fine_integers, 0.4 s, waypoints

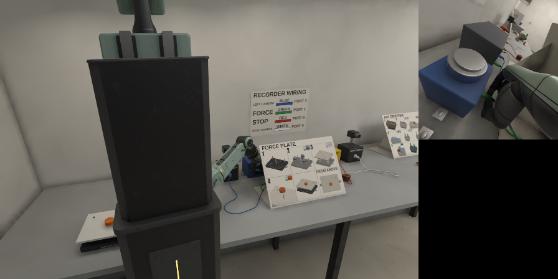R 361 -556 856, 13 1 -99, -6 -100 -2, 1, tips 22 41 128, 24 69 131, 8 54 76, -13 52 67. Base. Camera -604 28 1480, 90 -27 -34, -30 -95 -3
36146,-55617,85616,-31154,1021,-1996,89,2185,4146,12831,2438,6853,13065,800,5437,7609,-1348,5188,6707,0,0,0

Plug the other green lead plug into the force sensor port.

36593,-55569,85588,-31157,1183,-1998,0,2585,5846,11931,2823,5242,12136,802,5440,7602,-1350,5114,6789,8,0,5
